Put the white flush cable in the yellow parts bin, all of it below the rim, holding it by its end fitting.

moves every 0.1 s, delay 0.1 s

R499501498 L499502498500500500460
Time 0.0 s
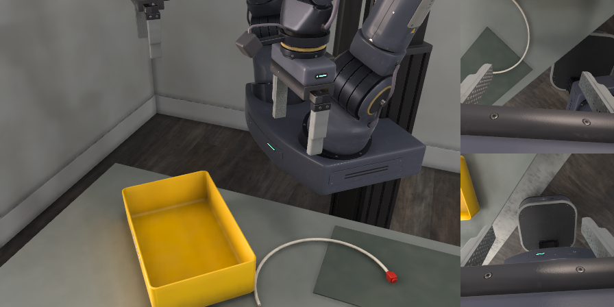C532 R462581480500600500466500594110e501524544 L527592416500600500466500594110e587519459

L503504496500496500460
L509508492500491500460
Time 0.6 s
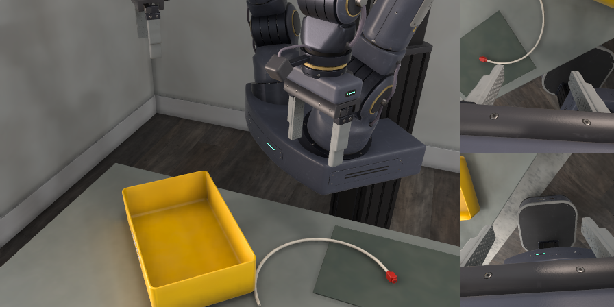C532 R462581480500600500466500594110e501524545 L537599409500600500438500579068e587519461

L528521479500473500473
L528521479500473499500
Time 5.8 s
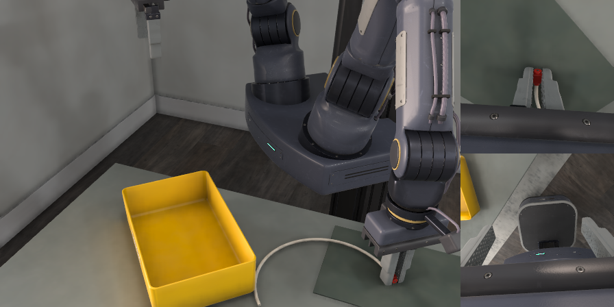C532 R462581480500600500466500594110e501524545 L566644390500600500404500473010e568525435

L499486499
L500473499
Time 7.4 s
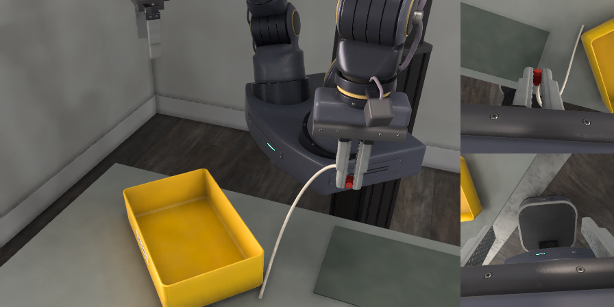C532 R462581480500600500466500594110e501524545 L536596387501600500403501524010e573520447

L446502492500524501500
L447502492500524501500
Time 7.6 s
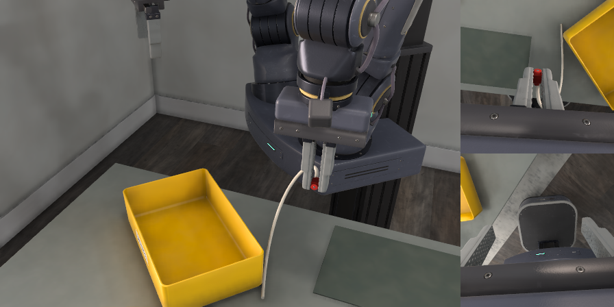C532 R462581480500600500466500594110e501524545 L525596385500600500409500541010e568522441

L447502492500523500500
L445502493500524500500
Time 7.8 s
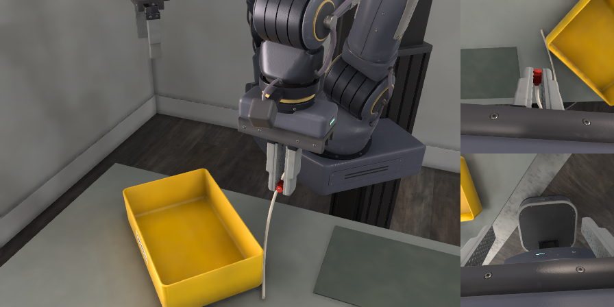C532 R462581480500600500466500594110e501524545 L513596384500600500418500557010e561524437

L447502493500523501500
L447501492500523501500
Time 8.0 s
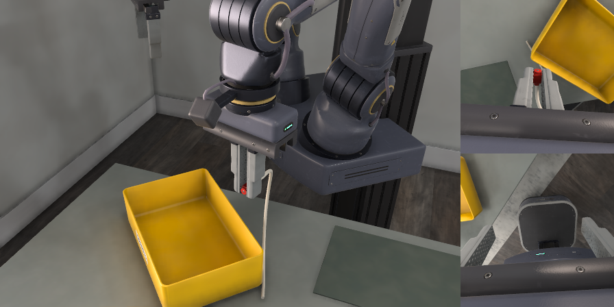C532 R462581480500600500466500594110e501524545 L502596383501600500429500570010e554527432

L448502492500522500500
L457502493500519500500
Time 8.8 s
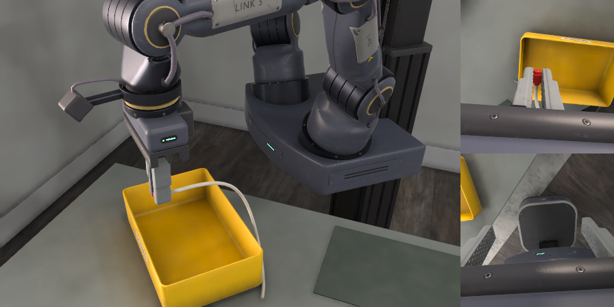C532 R462581480500600500466500594110e501524545 L479596380500600500457500590010e539536426

L507501496500497500500
L516500495500492500500
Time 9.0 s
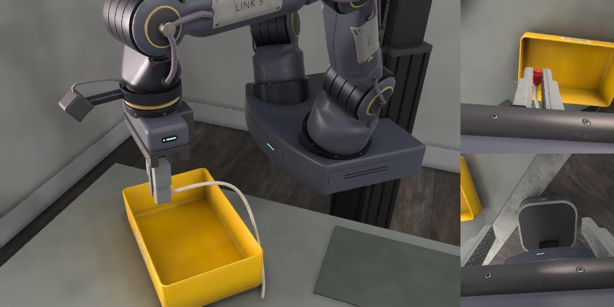C532 R462581480500600500466500594110e501524545 L479596380500600500457500590010e540535426

L527498494501488500500
L534498493501485500500
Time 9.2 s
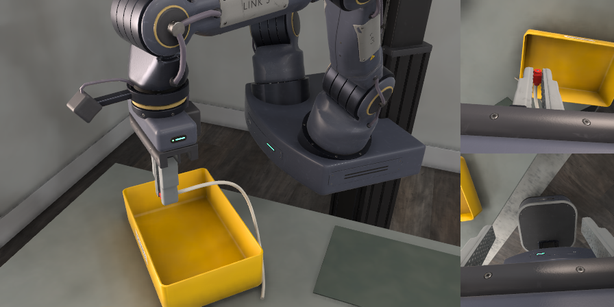C532 R462581480500600500466500594110e501524545 L484595379500600500451500587010e544533427

L538498492500483500500
L539498492500483499500
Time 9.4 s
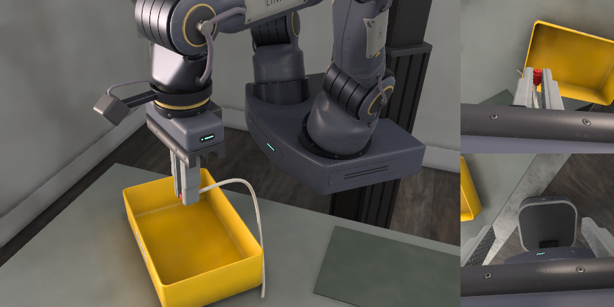C532 R462581480500600500466500594110e501524545 L492594378499600500441500581010e549530429

L539497492501483499500
L539496492501483500500
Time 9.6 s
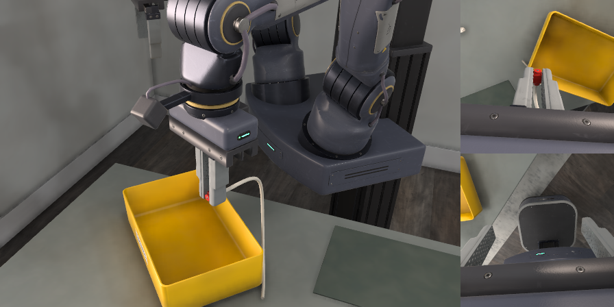C532 R462581480500600500466500594110e501524545 L501594377500600500431500572010e554528431

L538493492500483500500
L536490492500483499500
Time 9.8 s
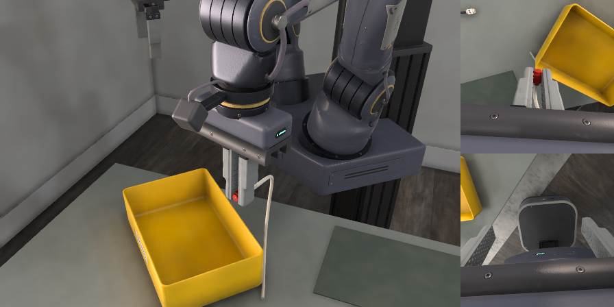C532 R462581480500600500466500594110e501524545 L509592375499600500422500563010e558526433

L530486494501485499500
L525483494501488500500
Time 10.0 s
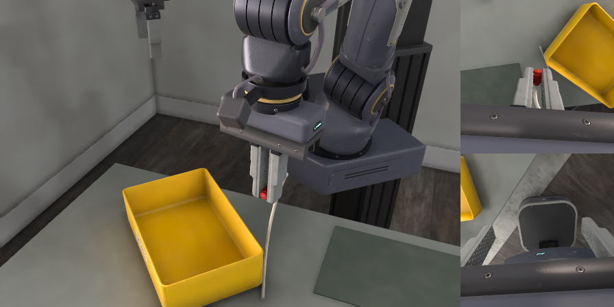C532 R462581480500600500466500594110e501524545 L515590374500600500417500555010e560525434

L517483495500494500500
L511485496
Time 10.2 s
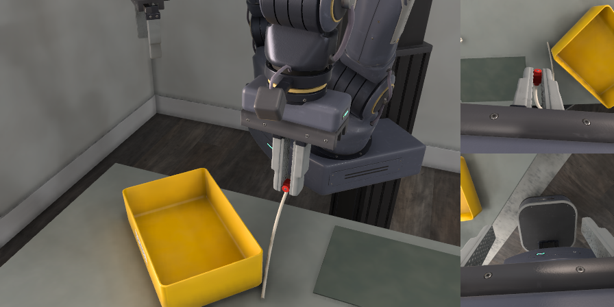C532 R462581480500600500466500594110e501524545 L522585373500600500411499546010e563524436

L507486497
L505486497
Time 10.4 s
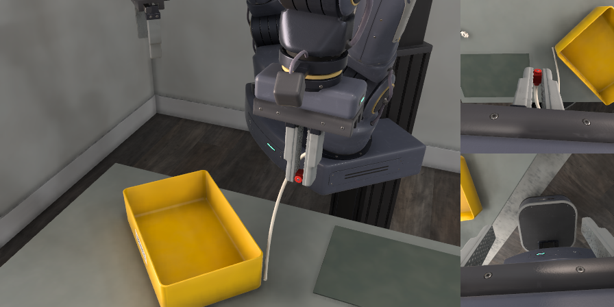C532 R462581480500600500466500594110e501524545 L524582373500600500411500546010e563524437

L504486497
L504485497
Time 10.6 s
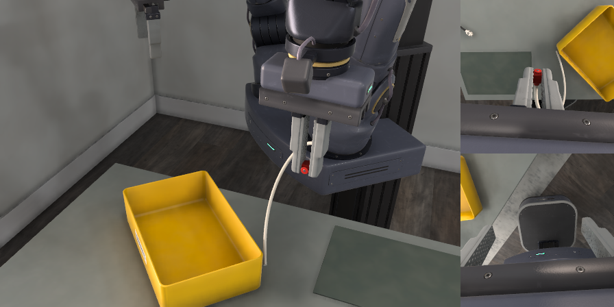C532 R462581480500600500466500594110e501524545 L525578373500600500411500546010e564524437

L502485498
L501485498
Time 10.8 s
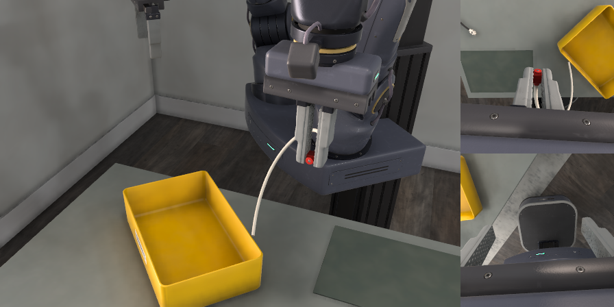C532 R462581480500600500466500594110e501524545 L526575372500600500411500546010e564524437

L500486498
L500487498
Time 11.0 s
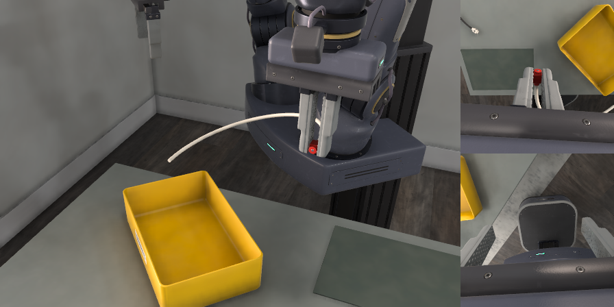C532 R462581480500600500466500594110e501524545 L526571372500600500411500546010e563524437

L500493498
hold
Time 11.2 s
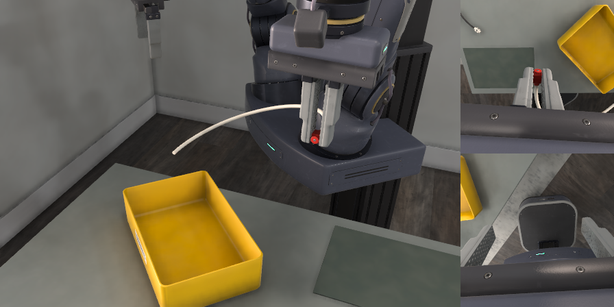C532 R462581480500600500466500594110e501524545 L526569372500600500411500546010e563524437

hold
hold
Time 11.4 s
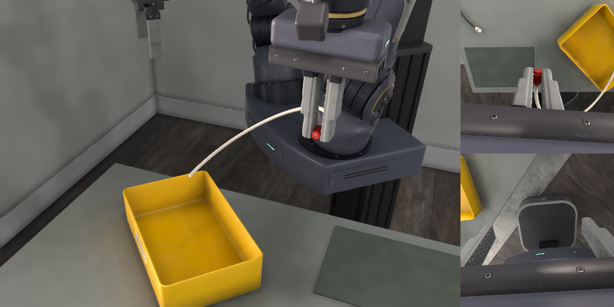C532 R462581480500600500466500594110e501524545 L527568372500600500411500546010e563524436

hold
hold
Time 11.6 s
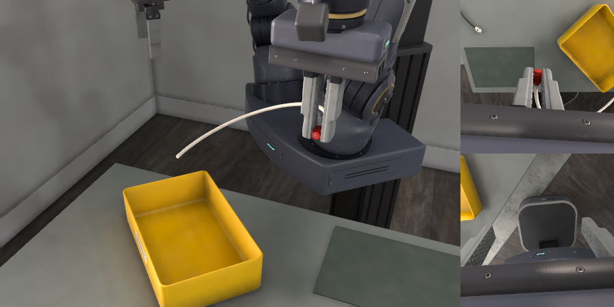C532 R462581480500600500466500594110e501524545 L527568372500600500411500546010e563524436

hold
hold
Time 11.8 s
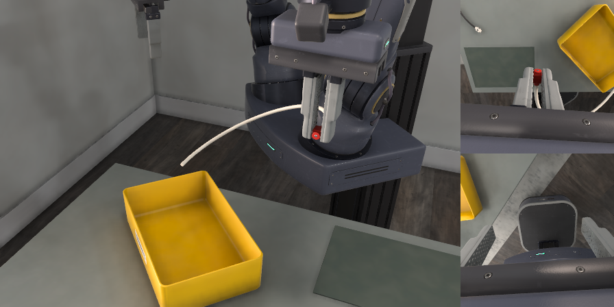C532 R462581480500600500466500594110e501524545 L527568372500600500411500546010e563524436

hold
hold
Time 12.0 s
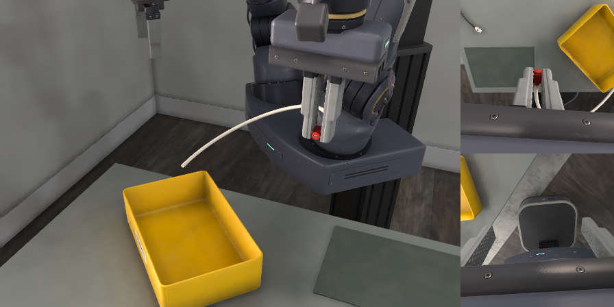C532 R462581480500600500466500594110e501524545 L527568372500600500411500546010e563524436

hold
hold
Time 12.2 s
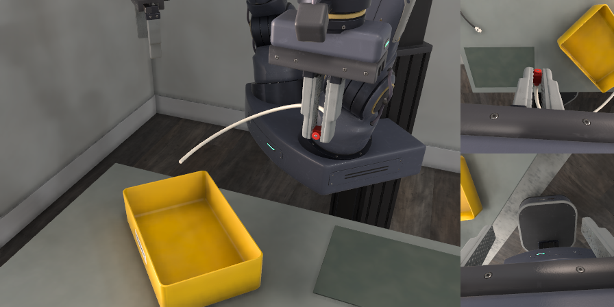C532 R462581480500600500466500594110e501524545 L527568372500600500411500546010e563524436

hold
L491505499500503500500
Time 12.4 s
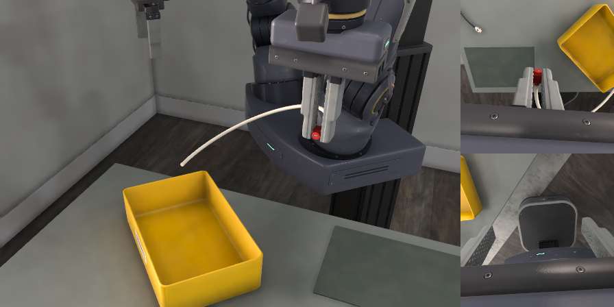C532 R462581480500600500466500594110e501524545 L527568372500600500411500546010e563524436

L483509501500506500500
L474514503500510500500
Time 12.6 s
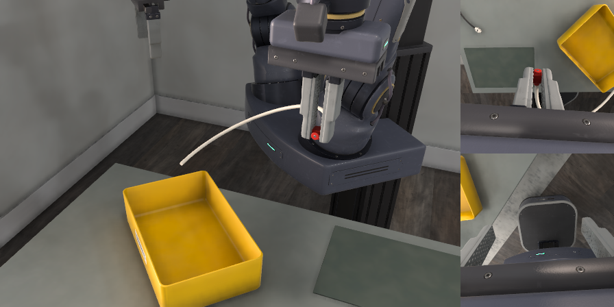C532 R462581480500600500466500594110e501524545 L525569373500600500412500547010e563524436

L467517504500513500500
L464519504500515500500
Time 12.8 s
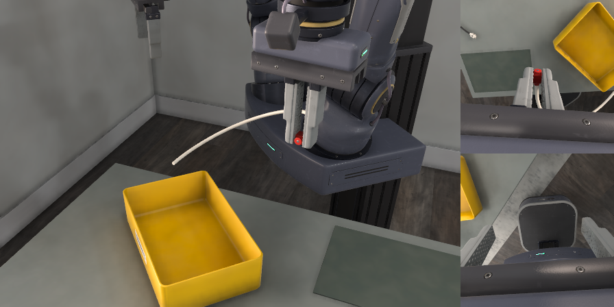C532 R462581480500600500466500594110e501524545 L518572374500600500417500556010e560525435

L463520504501515500500
L463520505501514500500
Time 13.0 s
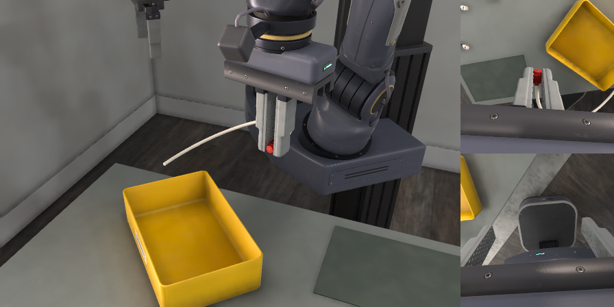C532 R462581480500600500466500594110e501524545 L511576375500600500424500565010e556527433

L464519505500514500500
L463519505500515501500
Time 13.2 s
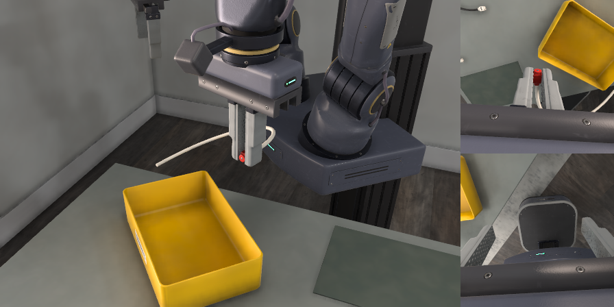C532 R462581480500600500466500594110e501524545 L505579376501600501429500571010e554527432

L463520505500515501500e490505495
L466523504500514500500
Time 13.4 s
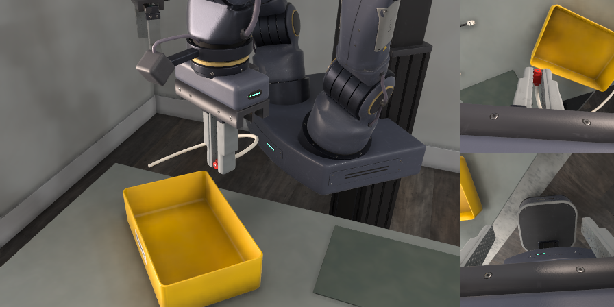C532 R462581480500600500466500594110e501524545 L495584378500600500440500580010e549530429

L469527503500512500500
L474533503500508500500
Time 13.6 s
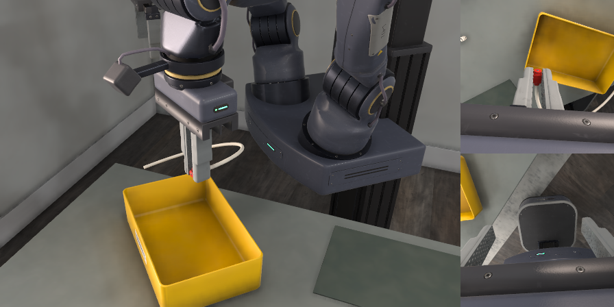C532 R462581480500600500466500594110e501524545 L488589379500600500448500586010e545533427

L482536502
L490539501
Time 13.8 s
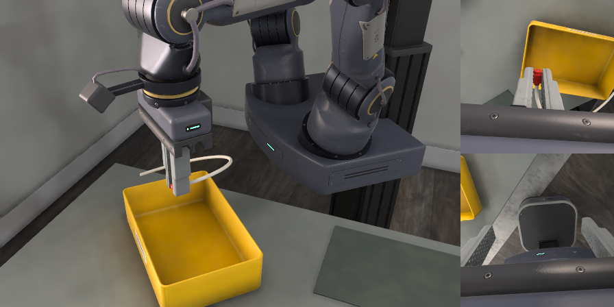C532 R462581480500600500466500594110e501524545 L483596380501600500452500588010e542535426

L495541499
L498543499
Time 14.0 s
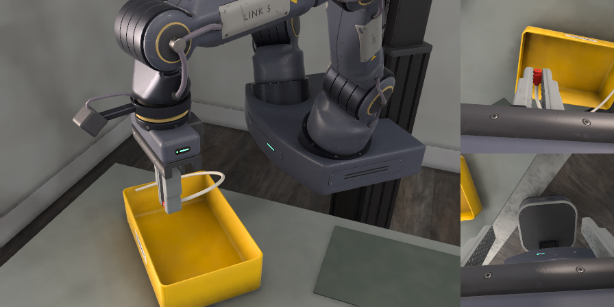C532 R462581480500600500466500594110e501524545 L482604381501600500452500588010e541536425

L499543499
L499542499
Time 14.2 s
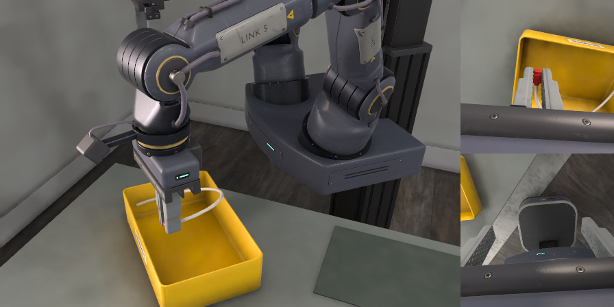C532 R462581480500600500466500594110e501524545 L481613381500600500452500588010e540537424

L499543499
L499542499
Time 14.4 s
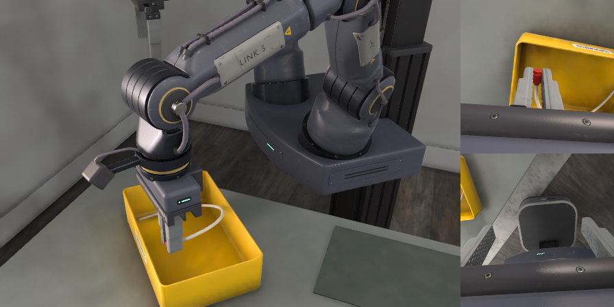C532 R462581480500600500466500594110e501524545 L481622381500600500452500588010e539539422

L500541499
L500536498
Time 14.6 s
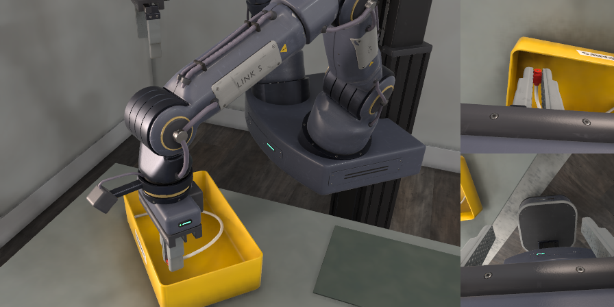C532 R462581480500600500466500594110e501524545 L481631381500600500452500588010e537542420

L499530498
L499523498
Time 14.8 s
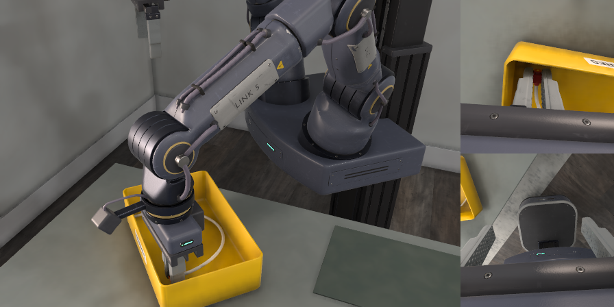C532 R462581480500600500466500594110e501524545 L481638381500600500452500588010e535544419

L500517499
L500510499
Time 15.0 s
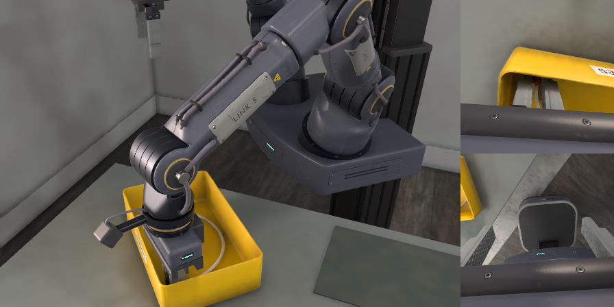C532 R462581480500600500466500594110e501524545 L481642381500600500452500588010e534545418

hold
hold
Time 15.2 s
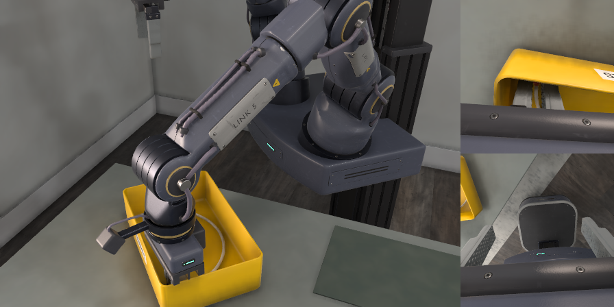C532 R462581480500600500466500594110e501524545 L482644381500600500452500588010e534546418

hold
L499501498500500500514
hold
L499502499
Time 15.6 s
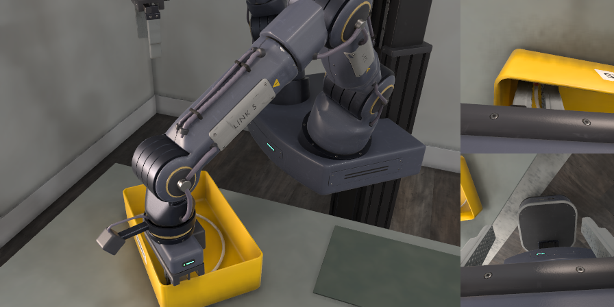C532 R462581480500600500466500594110e501524545 L482643381500600500452500588010e534546418

hold
hold
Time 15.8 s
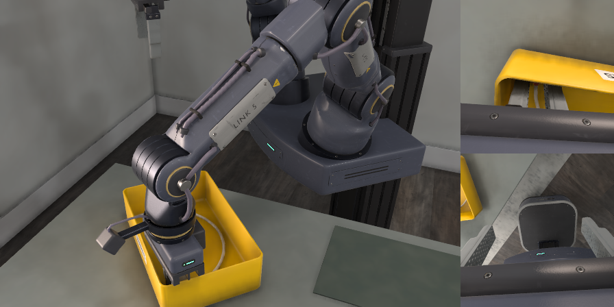C532 R462581480500600500466500594110e501524545 L482643381500600500452500588024e534546418

hold
L499497498
L499490498
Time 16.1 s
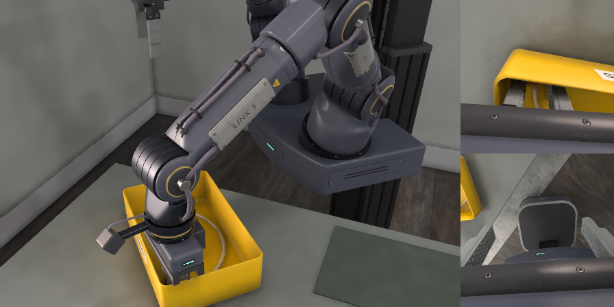C532 R462581480500600500466500594110e501524545 L482643381500600500452500588024e534545418

L499479499
L499469499
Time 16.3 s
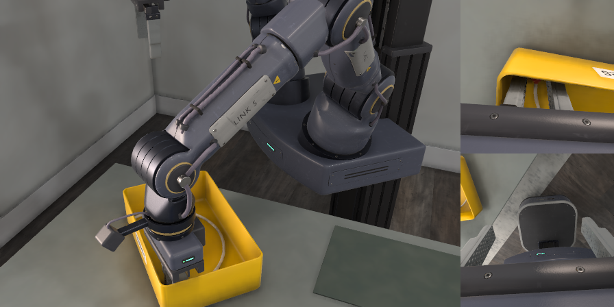C532 R462581480500600500466500594110e501524545 L482640381500600500452500588024e536543419

L499461498
L499457499
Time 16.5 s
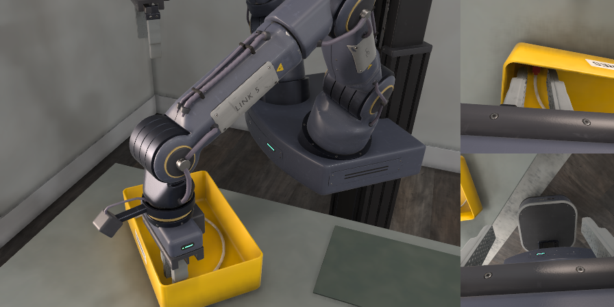C532 R462581480500600500466500594110e501524545 L482634381500600500452500588024e537542420

L502455502
L506456505
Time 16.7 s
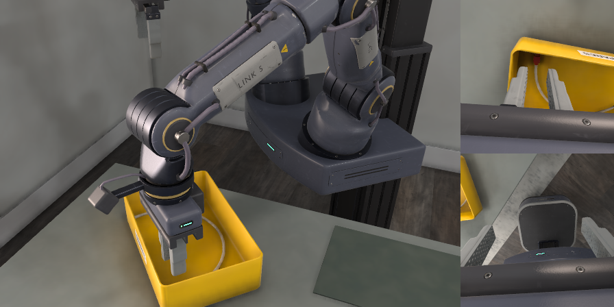C532 R462581480500600500466500594110e501524545 L482622381500600500452500588024e540537424

L510460510
L514466515
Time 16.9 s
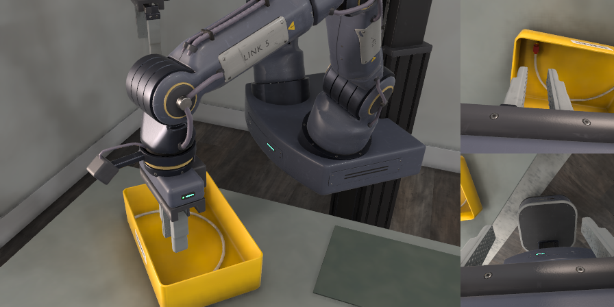C532 R462581480500600500466500594110e501524545 L483612383500600500452500588024e544533427

L515474516
L512483513
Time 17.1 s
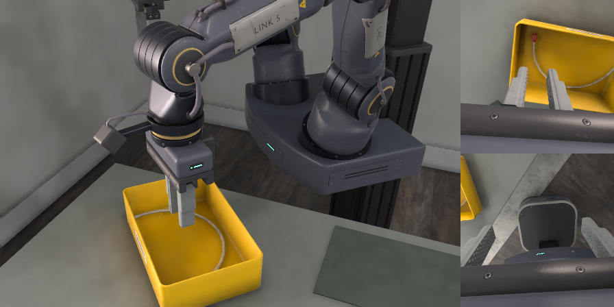C532 R462581480500600500466500594110e501524545 L487605387500600500452500588024e548530430

L508492508
L502498502
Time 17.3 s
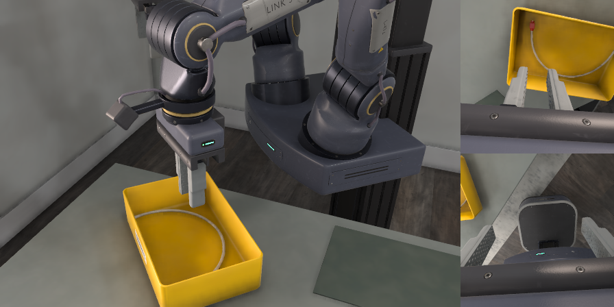C532 R462581480500600500466500594110e501524545 L489601390500600500452500588024e551528432

L499501499
hold
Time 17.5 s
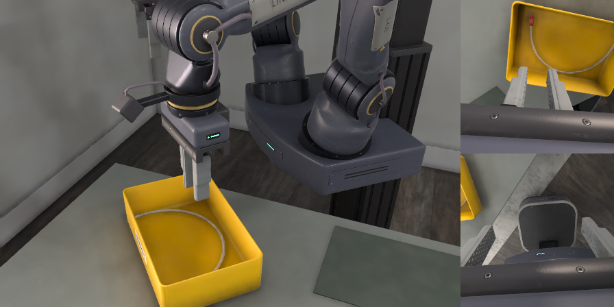C532 R462581480500600500466500594110e501524545 L490601390500600500452500588024e551528432

hold
hold
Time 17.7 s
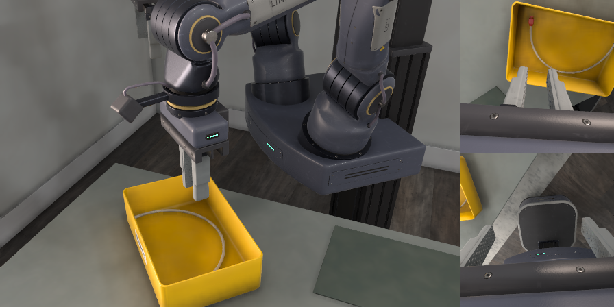C532 R462581480500600500466500594110e501524545 L490601390500600500452500588024e551528432

hold
hold
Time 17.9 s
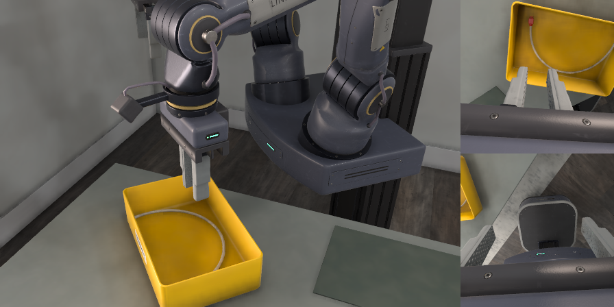C532 R462581480500600500466500594110e501524545 L490601390500600500452500588024e551528432

hold
hold
